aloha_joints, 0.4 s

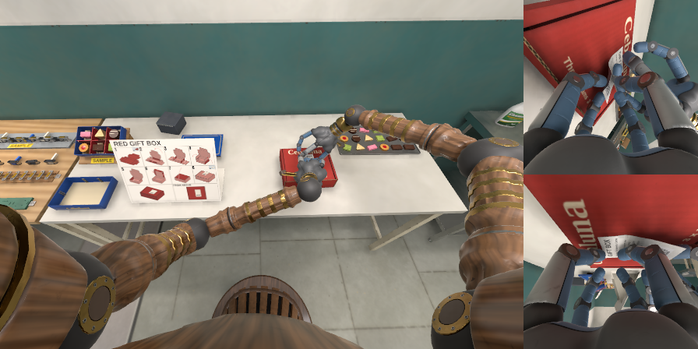R joints 41 79 -108 74 121 -56 -125, 758 -146 948, -6 58 -81, -78 48 41, 37, tips 0 -27 177, 29 1 178, 0 30 178, -30 0 179. L joints 14 27 -77 103 -18 -76 -72, 676 -172 956, 79 -17 -58, 52 69 50, 31, tips 0 23 179, 24 0 179, 1 -28 180, -23 0 179. Torso joints 452. Base. Head 5 55. Camera 109 4 1685, 57 5 -82, 9 -100 0
[0.248, 0.467, -1.347, 1.798, -0.316, -1.329, -1.250, 0.16, 0.000, 0.023, 0.179, 0.024, 0.000, 0.179, 0.001, -0.028, 0.180, -0.023, 0.000, 0.179, 0.721, 1.372, -1.888, 1.288, 2.120, -0.983, -2.179, 0.19, 0.000, -0.027, 0.177, 0.029, 0.001, 0.178, 0.000, 0.030, 0.178, -0.030, 0.000, 0.179, 0.452, 0.000, 0.000, 0.000, 0.086, 0.961]

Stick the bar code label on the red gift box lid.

[0.328, 0.406, -1.395, 1.953, -0.295, -1.418, -1.332, 0.15, 0.000, 0.023, 0.179, 0.023, 0.000, 0.179, -0.004, -0.025, 0.179, -0.023, 0.000, 0.179, 0.715, 1.358, -1.888, 1.270, 2.119, -0.981, -2.194, 0.27, 0.000, -0.043, 0.184, 0.041, -0.006, 0.183, 0.000, 0.030, 0.178, -0.030, 0.000, 0.178, 0.451, 0.000, 0.000, 0.000, 0.085, 0.961]
